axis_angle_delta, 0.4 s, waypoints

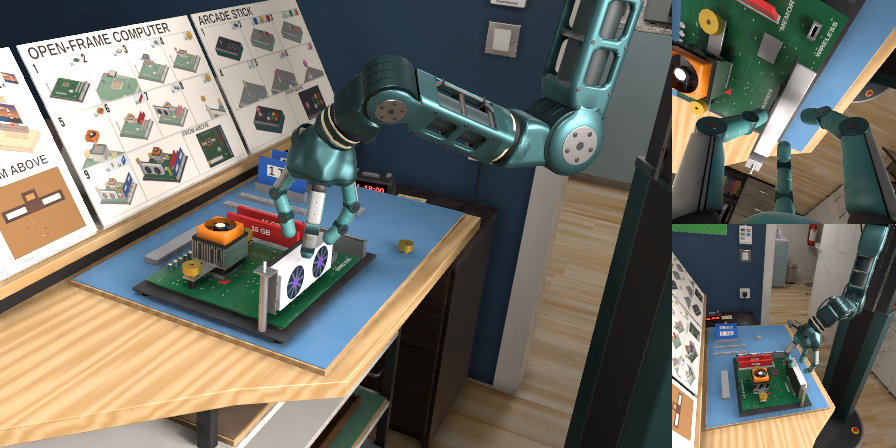R 437 30 125, 10 -5 -99, -83 55 -11, 46, tips 0 -31 153, 27 16 152, -27 16 152. Base. Camera 478 946 563, -8 -91 -41, -100 5 7

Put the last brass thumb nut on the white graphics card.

position: -2.2 -3.1 1.0; rotation: 0.10 -0.34 -0.93 15.7; gripper: 3.1; thumb: 0.0 1.0 -0.2; index: -1.1 -0.6 -0.3; middle: 1.1 -0.6 -0.3
